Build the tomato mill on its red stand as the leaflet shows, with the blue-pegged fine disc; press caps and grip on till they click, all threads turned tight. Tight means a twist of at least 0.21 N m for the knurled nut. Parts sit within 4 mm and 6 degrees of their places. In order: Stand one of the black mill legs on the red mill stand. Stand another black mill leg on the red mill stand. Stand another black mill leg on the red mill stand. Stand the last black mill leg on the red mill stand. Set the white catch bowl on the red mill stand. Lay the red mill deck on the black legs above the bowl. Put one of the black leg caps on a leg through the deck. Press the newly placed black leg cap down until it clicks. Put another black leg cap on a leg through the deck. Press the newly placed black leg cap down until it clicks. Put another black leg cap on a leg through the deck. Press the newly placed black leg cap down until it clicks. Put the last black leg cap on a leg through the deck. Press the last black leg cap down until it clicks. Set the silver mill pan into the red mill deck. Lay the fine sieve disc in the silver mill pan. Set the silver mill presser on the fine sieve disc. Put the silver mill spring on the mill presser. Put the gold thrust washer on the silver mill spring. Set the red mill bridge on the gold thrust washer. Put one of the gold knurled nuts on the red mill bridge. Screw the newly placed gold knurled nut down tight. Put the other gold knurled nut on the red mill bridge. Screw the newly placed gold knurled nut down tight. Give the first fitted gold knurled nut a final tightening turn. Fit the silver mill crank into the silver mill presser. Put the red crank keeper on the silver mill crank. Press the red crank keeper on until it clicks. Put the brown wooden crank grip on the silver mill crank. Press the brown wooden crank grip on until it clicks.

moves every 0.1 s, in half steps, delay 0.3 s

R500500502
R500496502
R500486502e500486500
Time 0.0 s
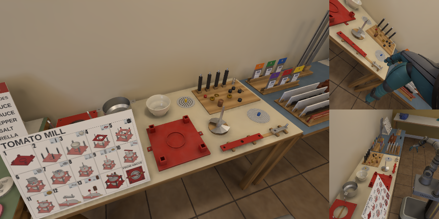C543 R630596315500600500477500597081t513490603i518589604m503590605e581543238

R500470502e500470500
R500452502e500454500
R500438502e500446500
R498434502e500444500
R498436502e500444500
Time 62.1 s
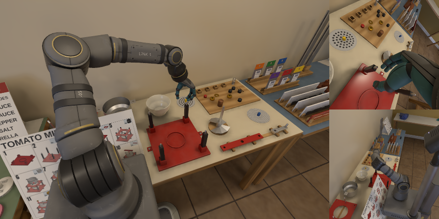C543 R513612389469595496594531514035t513517604i518564605m504564605e445541338

R460592579498508518500i500503500m500501500e545586541
R469576561499508515500
R478556545t500498500
R487532527500504506500
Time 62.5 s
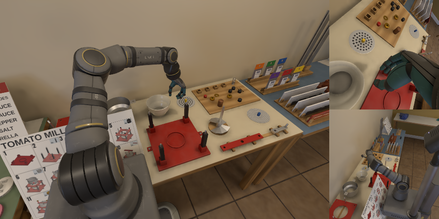C543 R505625406458591496590542507029t513520604i518561605m504562605e452554346

hold
hold
R500500500502500501500
hold
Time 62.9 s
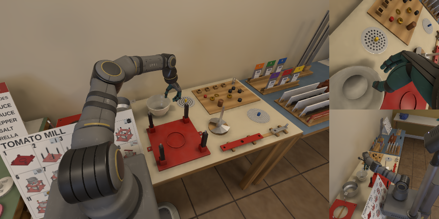C543 R501633413453588497588547504034t513516604i518563605m504563605e457561348

hold
hold
R502500501e507492498
Re520478496
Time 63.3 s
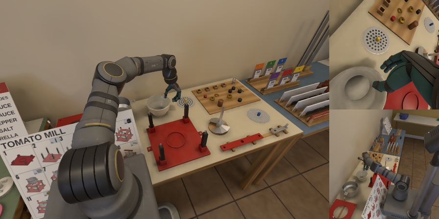C543 R501634413452588497588548504034t513516604i518563605m504563605e457561348

Re532466494
Re539458490
Re544460490
Re546464488
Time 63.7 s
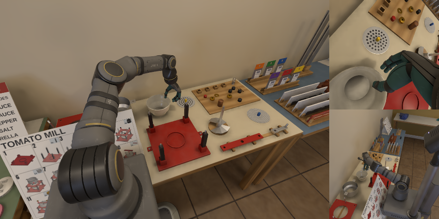C543 R501634413452588497588548504034t513516604i518563605m504563605e459559348

Re548470489
Re549474487
Re551478488
hold
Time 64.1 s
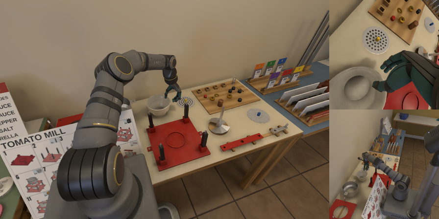C543 R501634413452588497588548504034t513516604i518563605m504563605e466553346

hold
Re512496496
hold
hold
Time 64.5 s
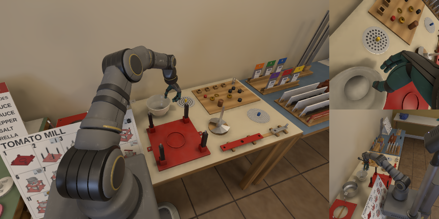C543 R501634413452588497588548504034t513516604i518563605m504563605e472550344

hold
hold
R500518500
R501534498
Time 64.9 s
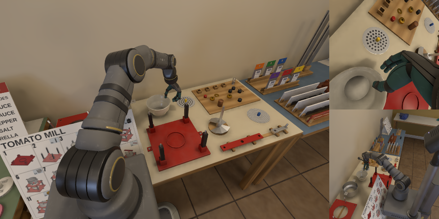C543 R501634413452588498588548504034t513516604i518563605m504563605e473550344

R501546498
R501544498
R500534500
R500522500
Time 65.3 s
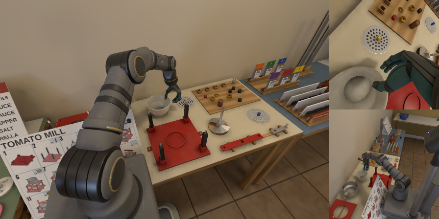C543 R501638413452588497588548504034t513516604i518563605m504563605e473552344

hold
hold
hold
R500500500
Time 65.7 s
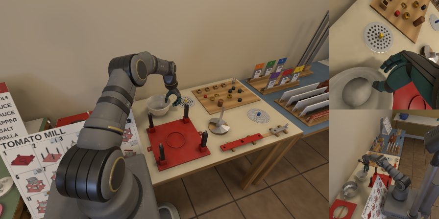C543 R501642413452588497588548504034t513516604i518563605m504563605e473554345

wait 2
Rt500505500i500496500m500496500
hold
Ri500496500m500496500
Rt500504500i500496500m500496500
Ri500496500m500496500
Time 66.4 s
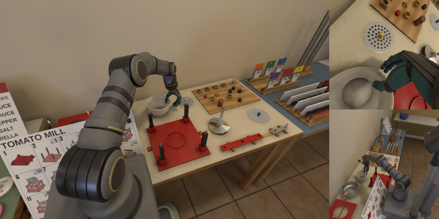C543 R501643413452588497588548504028t513520604i518560605m504560605e473554345

Rt499503500i500496500m500496500
Rt499503500i500496500m500496500
Rt500503500i500496500m500496500
Rt500504500i500496500m500496500
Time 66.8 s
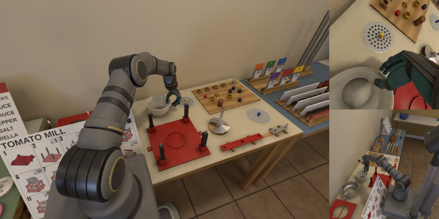C543 R501643413452588497588548504020t513523604i518556605m504556605e473554345

Rt500504500i500496500m500496500
Rt500504500i500496500m500496500
Rt500504500i500496500m500496500
Rt500504500i500496500m500496500
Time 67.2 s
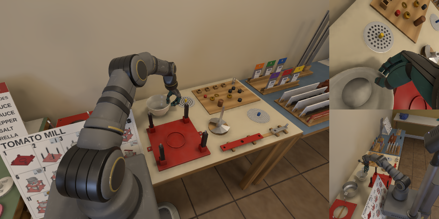C543 R501643413452588497588548504011t513527604i518551605m504551605e473554345

Rt500504500i500496500m500496500
Rt500499500i500495500m500496500
Ri500495500m500496500
Rt501510497i500496498m500499499
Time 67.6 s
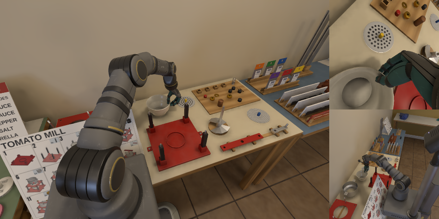C543 R501642413452588497588548504003t513530605i518546605m504546605e473554345

R500500500t502520492i499491495m500497497
Rt503527488i499487492m500495496
Rm500494496
Ri500486493m500493497
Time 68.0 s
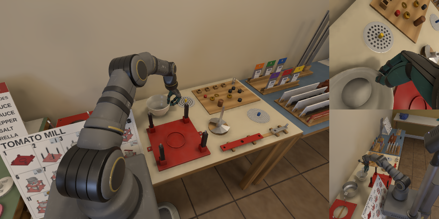C543 R501643413452588497588548504000t513532604i518544605m504544605e473554345

hold
Rt506523489
hold
Rt507523489
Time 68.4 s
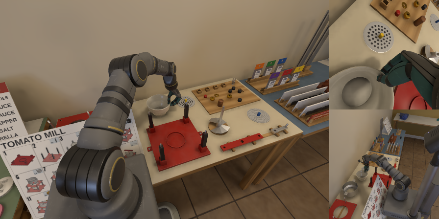C543 R501643413453588498588547504000t512533604i515544604m503544604e473554345

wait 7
R500488500
R501476498
R501460496
R502448494499498502500
R506432489499496502500
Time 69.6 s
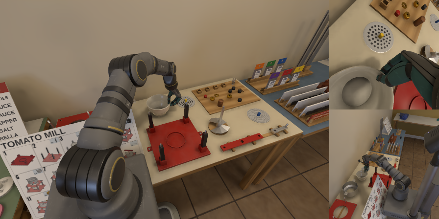C543 R501641413453588498588547504000t513533604i515544604m503544604e473553345

R510420478499494502500
R520408460500490500500t501523489m500497498
R526404441500486500500t498522489m500499499
R535406423499482502500t496522489
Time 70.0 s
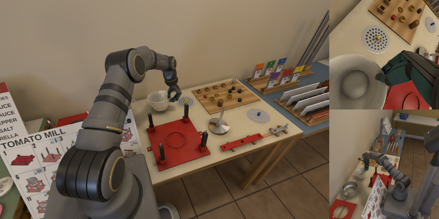C543 R502633412453588497588548506000t517534604i515546605m503540603e473547343

R541414410499480502500t495522489i502483492m501500500
R546430402499476502500t494522489m500499500
R549448394499474502500i502482492m500499500
R548482390499474502500
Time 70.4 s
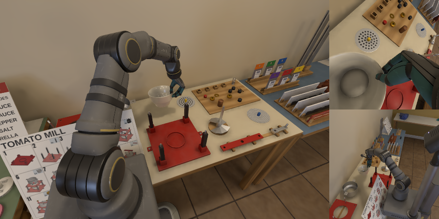C543 R506618401453588493587547513000t515534604i515546605m503541603e473534334

R548514392499474502500
R542550402499476502500
R537572416497480501500
R530578432497484501500
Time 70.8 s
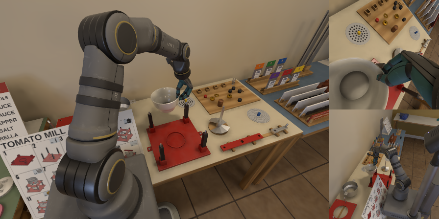C543 R514613384454588487584547525000t512534604i515545605m503544604e475524323

R525574445499486502500t506521490
R519560458500490500500t508521491
R516550465500492500500t510520491i501485493
R511538474t509521491
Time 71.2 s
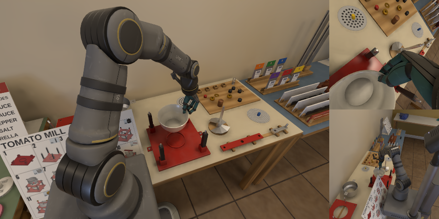C543 R519625372456588482581548533000t509534603i515544605m502546605e479524321

R509528480499496502500t508521490
R504518489
hold
hold
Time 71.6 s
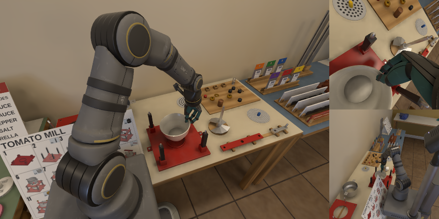C543 R521632367457588480580548536000t514533604i517545605m503544605e481525322

hold
hold
R502500494500502506500
R504502489501504511500
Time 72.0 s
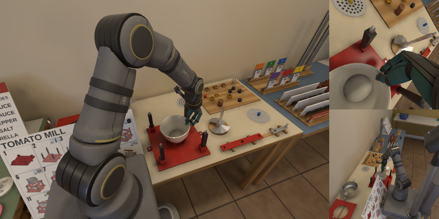C543 R521634366456588480580548537000t515533604i517545605m503544605e482526322

R506504483501504515500
R506504483502506518500
R505506487
R503508492
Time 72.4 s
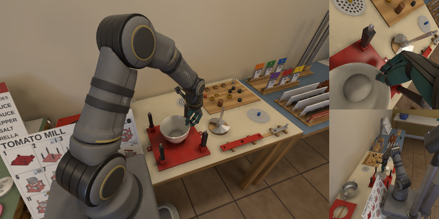C543 R521634365453586481578551536000t515533604i517545605m503544604e484526321

R499512497
R500516500
R500518500
R500518500
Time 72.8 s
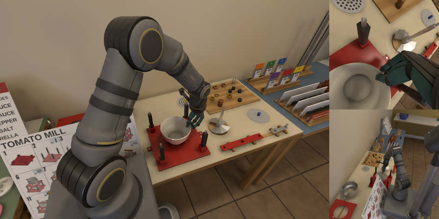C543 R522635363448584483576554535000t515533604i517545605m503544604e487527321

R500516500
R500512500
R500508500
hold
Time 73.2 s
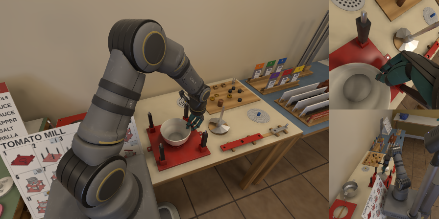C543 R522638363448584483576555535000t515533604i517545605m503544604e488528322

hold
hold
Rt502511496i500492497m500498500
R497500501500500500500t500499500i500499500m500501500
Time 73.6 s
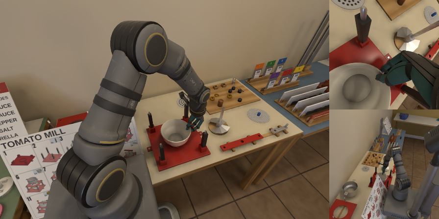C543 R522639363448584483576555535000t515533604i517545605m503543604e488529322

Ri500501500
Rt500499500i499502500m500502500
Rt500499500i500503500m500503500
Rt500498500i500503500m500504500
R500498500t500492500i500510500m500510501
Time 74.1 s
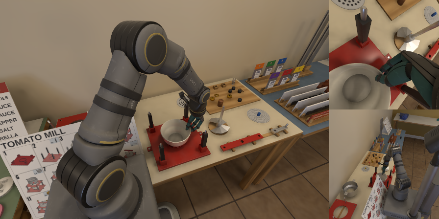C543 R522639363448584483576554535002t515531605i517546605m503544604e488529322

Rt499487500i500514500m500514501
R500496500t499498500i501504500m500503501
R495480502501498498500t499497500i501502500m501503500
R485456506501498496500t499495500i500504500m501506500
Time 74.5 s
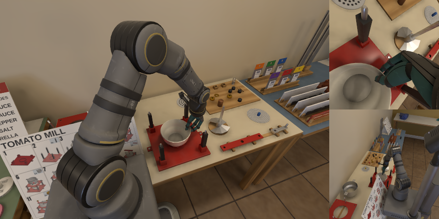C543 R522640363448584483576555535013t514526605i517552605m503551605e488529322

R471424511503496492500t499487500i500512500m501513500
R457400515505492487500t499485500i500515500m500516500
R432394525509486480500
R409402532513480475500
